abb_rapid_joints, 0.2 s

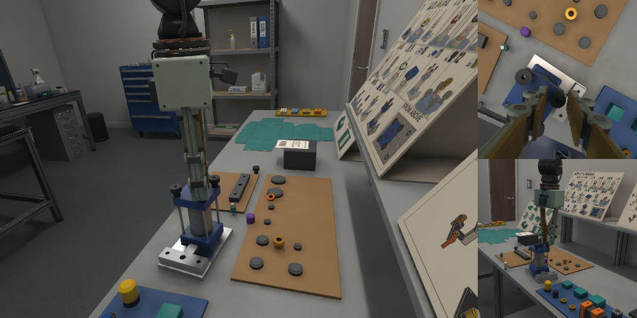R joints -10 27 119 0 34 -170, 657 107 984, 0 0 -100, -2 -100 0, 31. Torso joints 99. Camera 707 -368 1248, 6 91 -42, 99 -9 -5
MoveAbsJ [-9.6,27.0,118.8,0.2,34.3,-169.6], vmax, fine, tool0;
g_MoveTo 31.1;
Set_torso [98.6];

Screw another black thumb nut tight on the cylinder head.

MoveAbsJ [-9.6,27.0,118.8,0.3,34.3,-169.3], vmax, fine, tool0;
g_MoveTo 14.2;
